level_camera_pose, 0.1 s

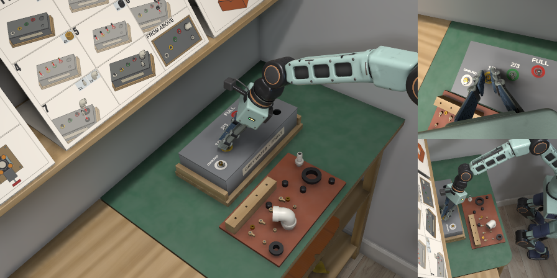R -46 948 916, -52 85 9, 15 -1 99, 17. Base. Camera 1871, -7 71 70, 100 10 0
R489737479448585509515499599017 B500500500

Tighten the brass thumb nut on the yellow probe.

R489737479447585498497500600017
